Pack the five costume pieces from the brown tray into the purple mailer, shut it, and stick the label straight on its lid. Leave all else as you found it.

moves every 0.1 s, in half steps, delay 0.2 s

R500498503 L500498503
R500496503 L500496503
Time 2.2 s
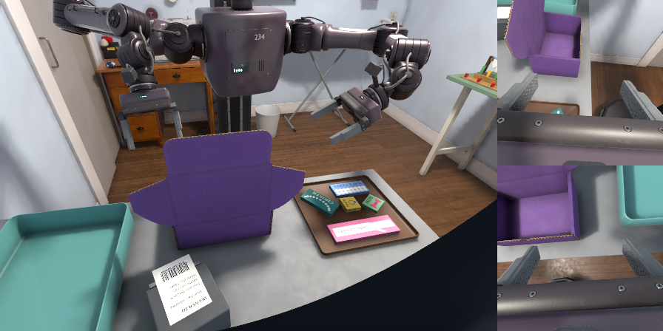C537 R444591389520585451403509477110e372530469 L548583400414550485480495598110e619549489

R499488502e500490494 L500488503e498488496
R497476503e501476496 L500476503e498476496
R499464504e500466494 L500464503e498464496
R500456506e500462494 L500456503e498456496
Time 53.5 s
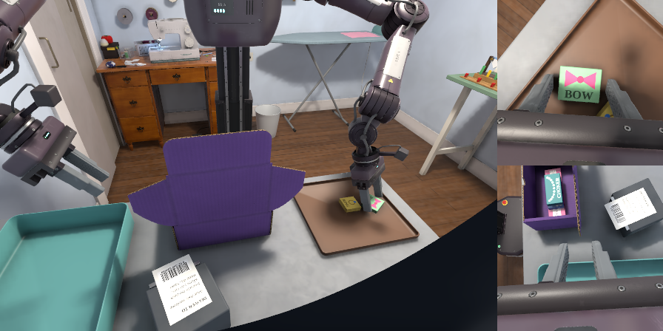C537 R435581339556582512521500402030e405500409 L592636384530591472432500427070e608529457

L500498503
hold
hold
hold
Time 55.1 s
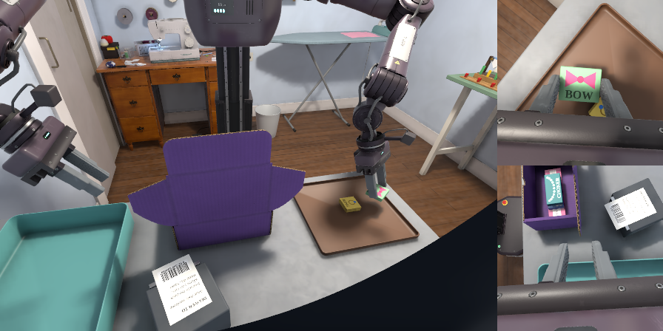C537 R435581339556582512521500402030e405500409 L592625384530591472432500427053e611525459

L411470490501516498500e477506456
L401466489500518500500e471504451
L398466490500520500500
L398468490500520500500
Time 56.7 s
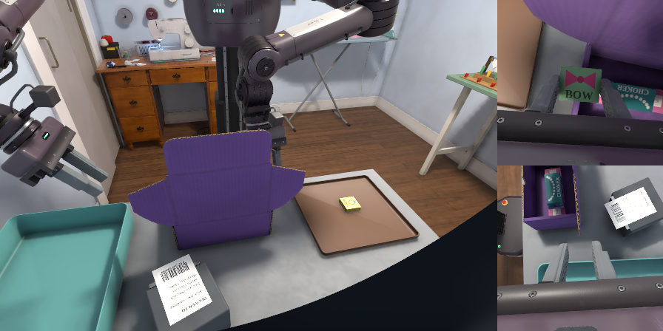C537 R435581339556582512521500402030e404500409 L510607373514591461405501467053e568518418

L400502485499514502500
L409516486499512502500
L423534489499510502500
L454556495
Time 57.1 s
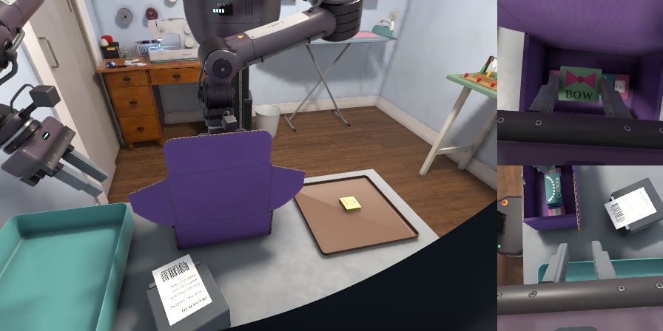C537 R435581339556582512521500402030e404500409 L487607369510591460403501477053e548520415

L484570500
L502562501
L506544502
L506530502
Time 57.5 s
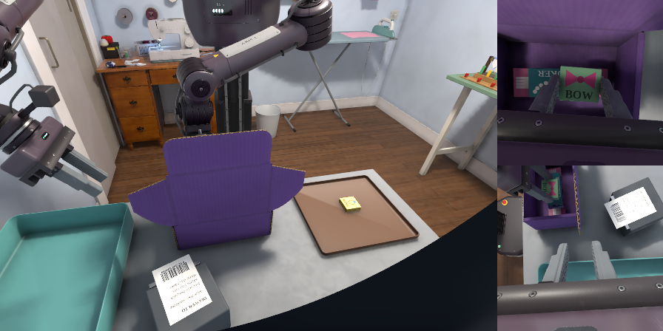C537 R435581339556582512521500402030e404500409 L475619367509591459402501482053e536526417

L502524504500502500512
L500512503
hold
hold
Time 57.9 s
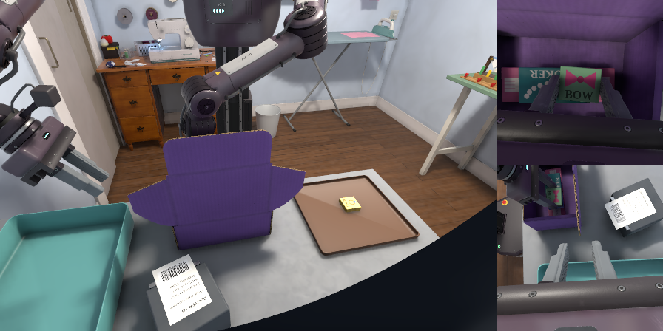C537 R435581339556582512521500402030e404500409 L476627367508591459402501482053e534530418

hold
hold
hold
hold
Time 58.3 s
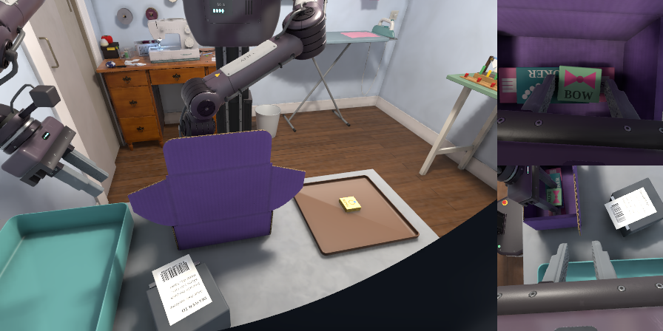C537 R435581339556582512521500402030e405500409 L475628367508591459402501483065e534531418

hold
L503498503
L507498504
hold
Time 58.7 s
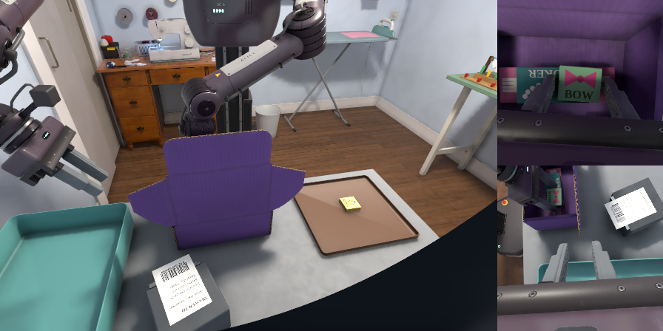C537 R435581339556582512521500402030e404500409 L476627367508591459402501483065e534531418

hold
hold
L500478503
L503456503
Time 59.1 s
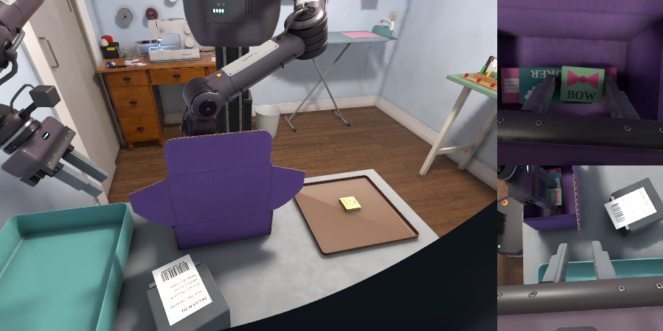C537 R435581339556582512521500402030e404500409 L476628367508591459402501483065e535531418

L510432503
L523420507500498500494
L553428511
L584450519
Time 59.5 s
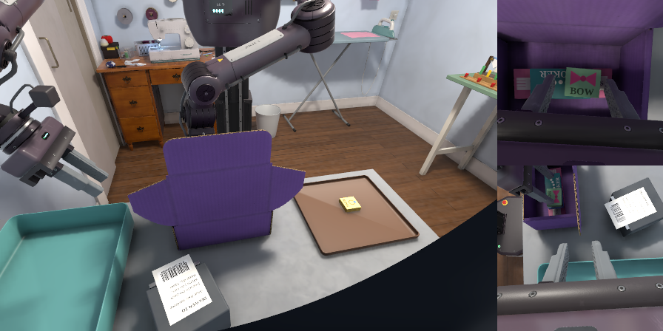C537 R435581339556582512521500402030e404500409 L477617367508591459402501483065e538527417

L602476522
L610492522502498501500
L610500522
L610500522
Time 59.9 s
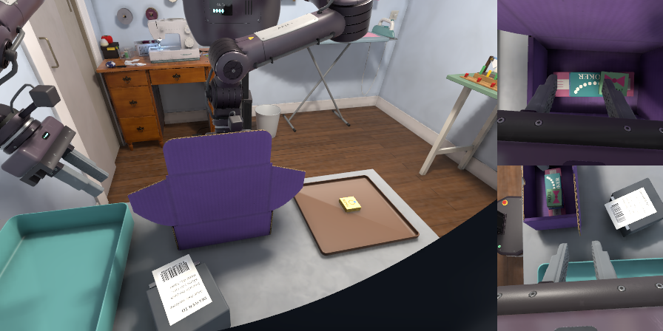C537 R435581339556582512521500402030e404500409 L495608371508591459402500482059e556521416

L608502524
L608502524
L608506524500498500500
L607510523
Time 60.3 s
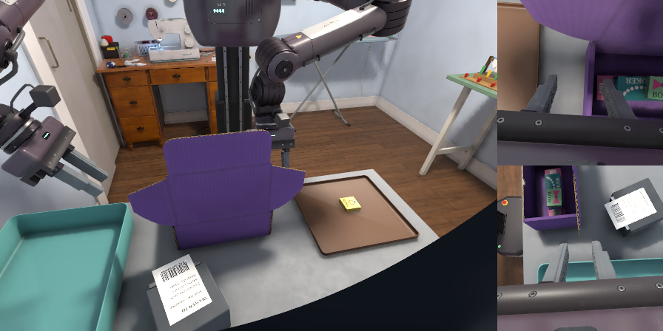C537 R435581339556582512521500402030e404500409 L519608375508591459402500481059e578519423

L608516524
L607520523502498501500
L604526523e559486566
L602528522
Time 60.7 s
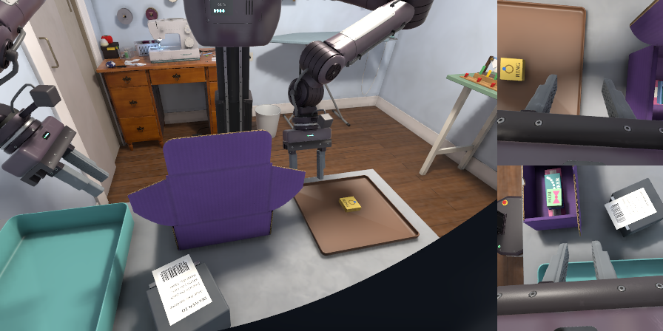C537 R435581339556582512521500402030e404500409 L543611380508591459402500480059e598517436

L601530520
L595530521
L575524517
L551516512500498500500
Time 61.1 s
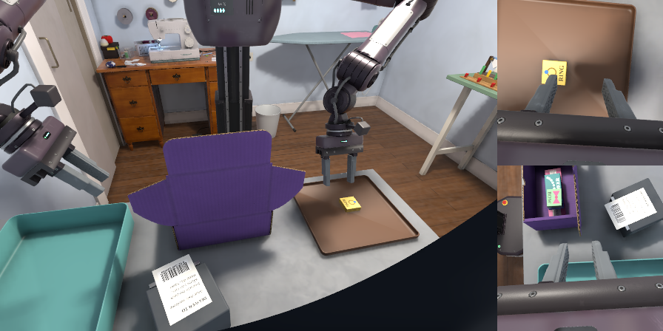C537 R435581339556582512521500402030e405500409 L565618384508591460402500480059e610514452

L523508507
hold
L499498502
hold
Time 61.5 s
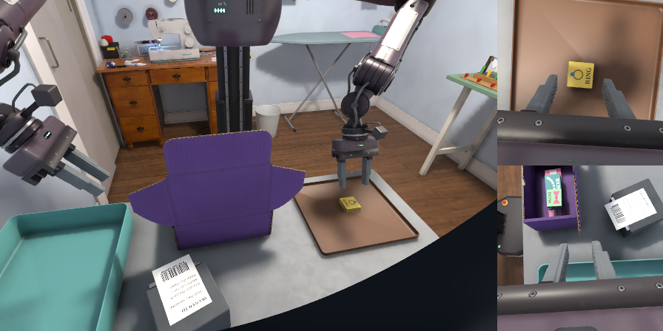C537 R435581339556582512521500402030e405500409 L575621386508591460402500479059e613514460

hold
hold
L499498502
L496498502
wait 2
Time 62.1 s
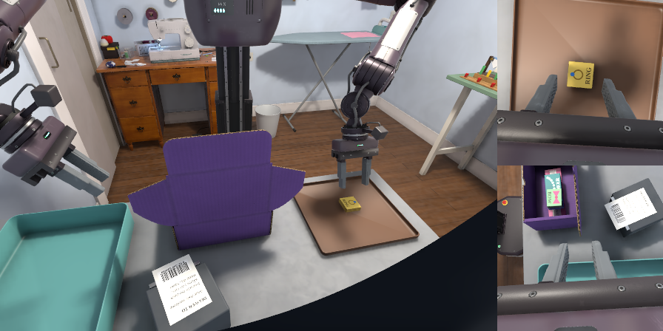C537 R435581339556582512521500402030e405500409 L575621386508591460402500479059e613514460

hold
L501516496
L502534491500502500500
L502544488
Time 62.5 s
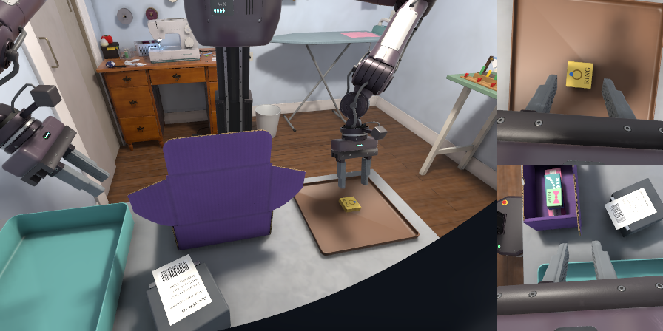C537 R435581339556582512521500402030e405500409 L574621386508591460402500479059e613514460

L502544488
L502540494498500499500
L500530500
L499522502
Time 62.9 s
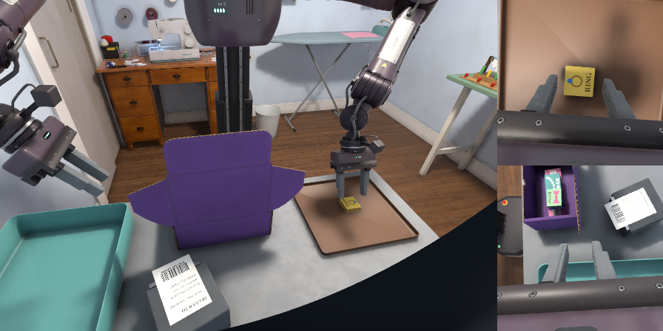C537 R435581339556582512521500402030e405500409 L575630383508591460402500480059e611518455

L500518503
hold
hold
L500498503
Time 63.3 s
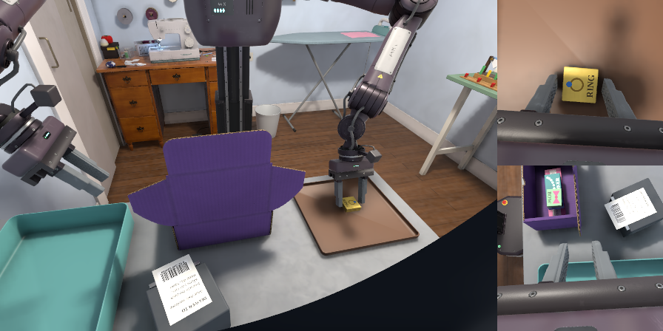C537 R435581339556582512521500402030e404500409 L575636383509591460402500480059e609521453

L500498503500500500473
hold
hold
hold
hold
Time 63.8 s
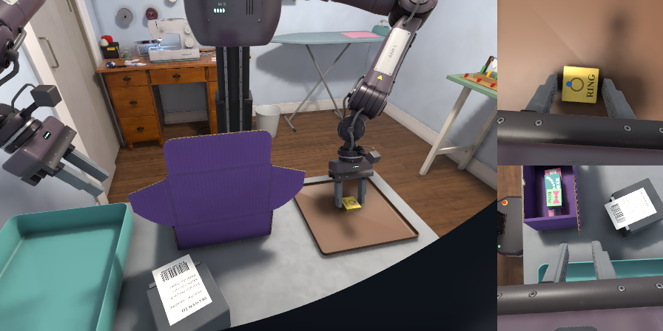C537 R435581339556582512521500402030e405500409 L575636383508591460402500480059e609521453

hold
hold
hold
L499492502
L499482502e501488496
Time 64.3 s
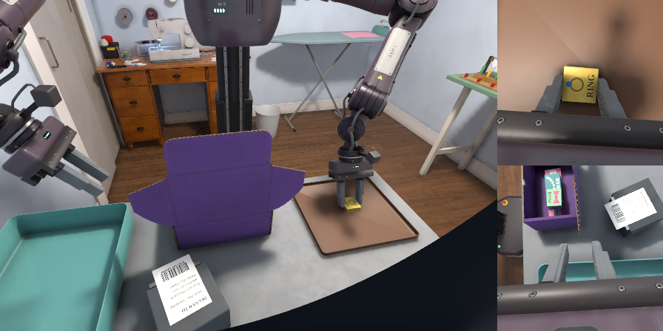C537 R435581339556582512521500402030e405500409 L575636383508591460402500480044e609521453

L500468503
L500456503
L500456503
L499464502
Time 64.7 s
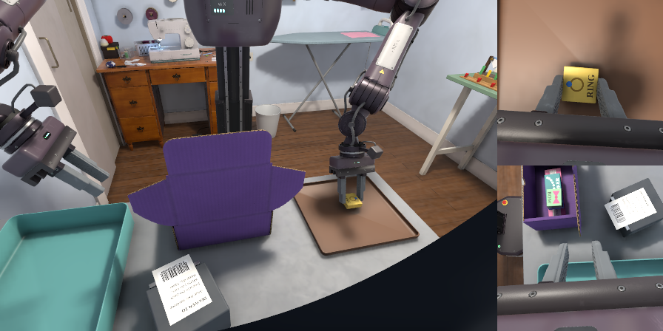C537 R435581339556582512521500402030e405500409 L575631383508591460402500480043e610519454

L500478500
L499490502
hold
hold
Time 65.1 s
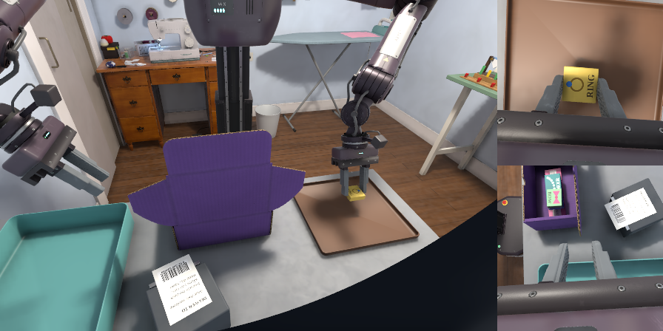C537 R435581339556582512521500402030e405500409 L575625383508591460402500480043e612516456

hold
L482490500
L460478498
L433466493500502500500
L414458490
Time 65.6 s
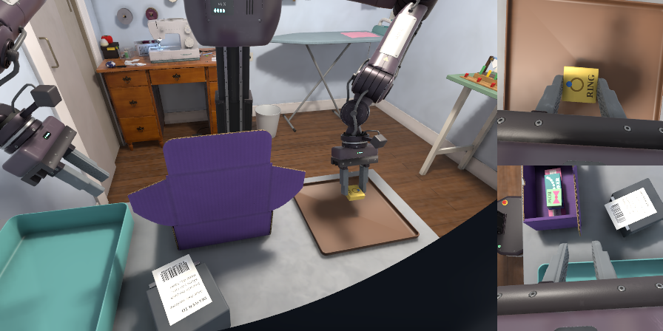C537 R435581339556582512521500402030e405500409 L573624383508591460402500480043e611516456

L404454489e464496438
L403456491e453496431
L401460489e446502431
L398466490500502500500e436504430
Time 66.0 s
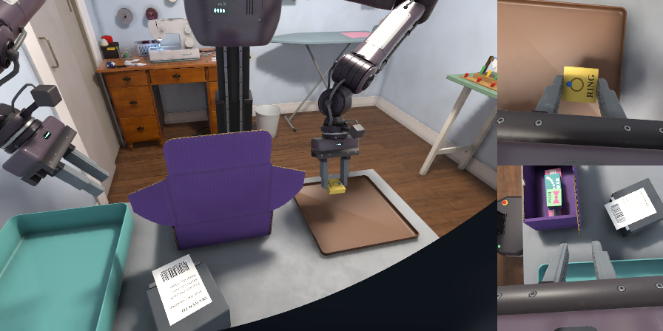C537 R435581339556582512521500402030e405500409 L556616380508591460402500481043e606516447

L397472488
L395478487
L396486490
L394490489500502500500
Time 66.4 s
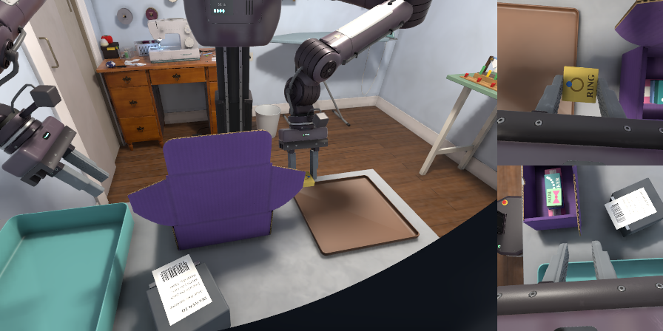C537 R435581339556582512521500402030e404500409 L534608377507591460402500482043e593516432

L395494487
L397500488
L404514489e404514471
L418532491
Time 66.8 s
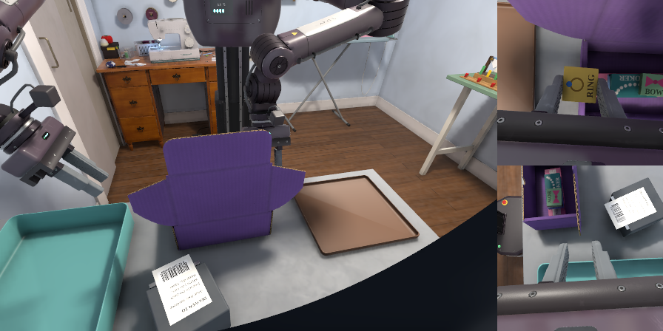C537 R435581339556582512521500402030e404500409 L511606374507591460402500482043e574519421

L450554494
L480570499499502502500
L500564500
L506548502
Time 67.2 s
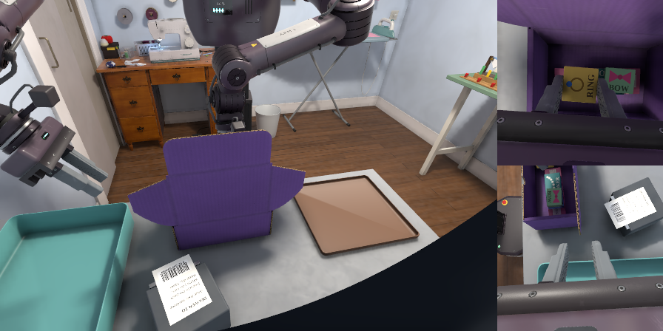C537 R435581339556582512521500402030e404500409 L493614372508591460402501482043e556524416

L505532504
L502522504500500500512
L500512503
hold
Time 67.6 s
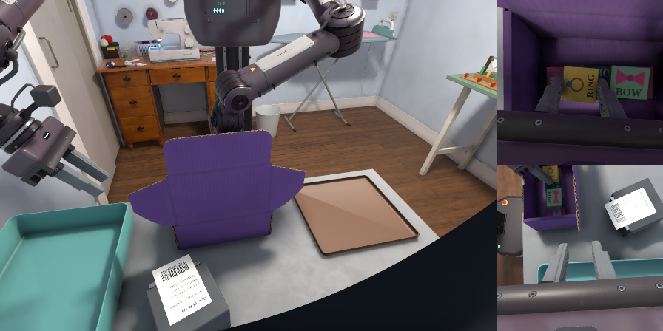C537 R435581339556582512521500402030e404500409 L493625372507591460401500483043e554529418

L503498503
hold
hold
hold
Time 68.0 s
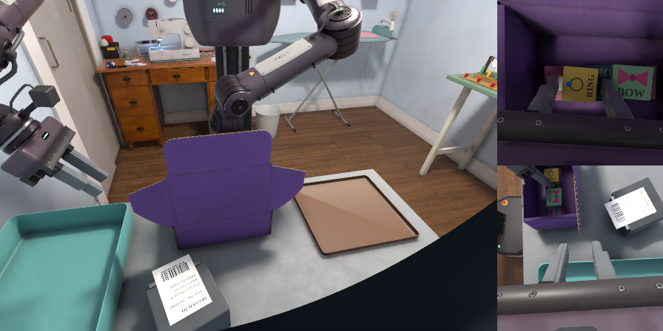C537 R435581339556582512521500402030e404500409 L492627372507591460401500483055e553530418

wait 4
L503498503
hold
hold
hold
R508506506 L503480503
R513514509 L502460504500504500500
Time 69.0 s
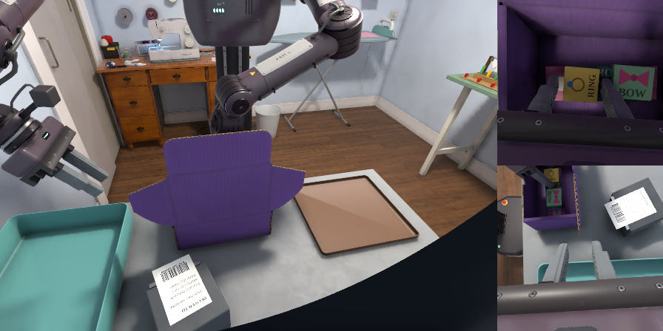C537 R435581339556582512521500402030e404500409 L493627372507591460401500483055e554530418

R519520511e504512498 L499444507503520497500
R522524511e504512501 L500436513505536497475
R519522511 L504428514507548495500
R515516507 L515428513508552494500
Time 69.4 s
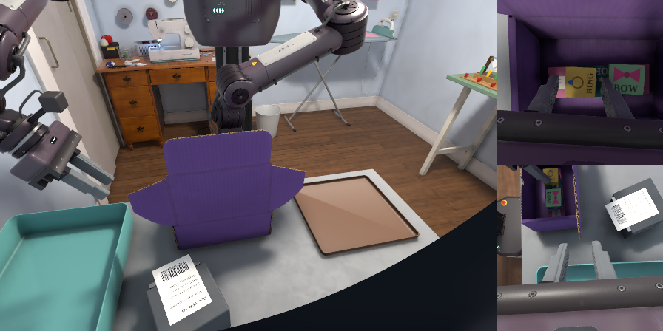C537 R437584340556582512521500402030e404501409 L492620372505592460401501489055e556526417

R509506505498500499500 L535430509510554495500
L553432506510554495500
L564432502510554495500
R503498505 L567434502510556495500e565444526
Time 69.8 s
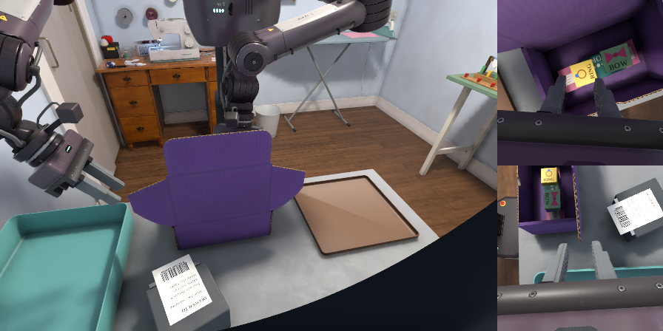C537 R440588341556582512521500402030e403503409 L496604374494594465404504528030e568514417

L567434502508556494500
L565436500508554494500
L565444492510554495500
L562454482510554495500
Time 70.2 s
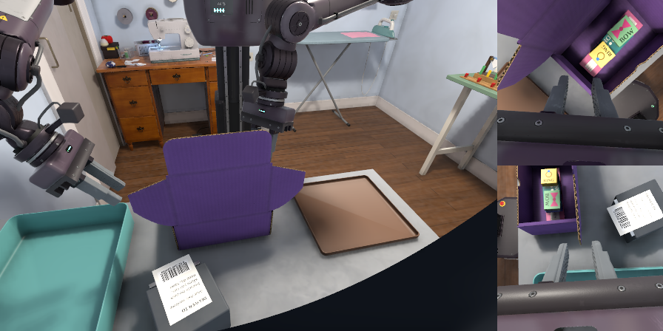C537 R440588341556582512521500402030e403503409 L510590374486596476424505565030e583502424

L558472463508554494500
L550490448508552494500
L536502449507542495500
L525504461503530497500
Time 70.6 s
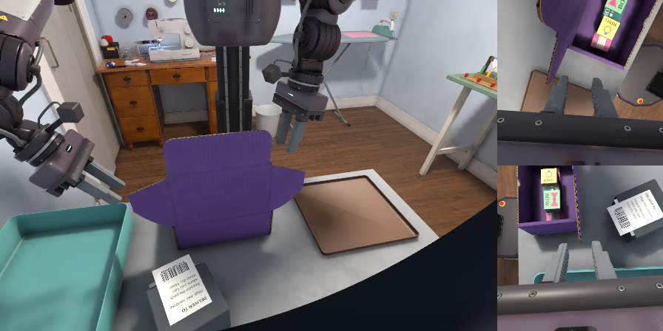C537 R440588341556582512521500402030e403503409 L523580370482598488457503590030e588495428

L514504480501516498500
hold
hold
L502498504
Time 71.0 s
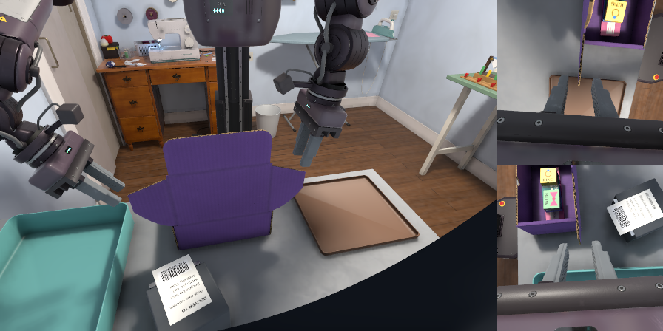C537 R440588340556582512521500402030e403503409 L529581360483598496479500598030e582493424

hold
hold
hold
R502500504 L500502503
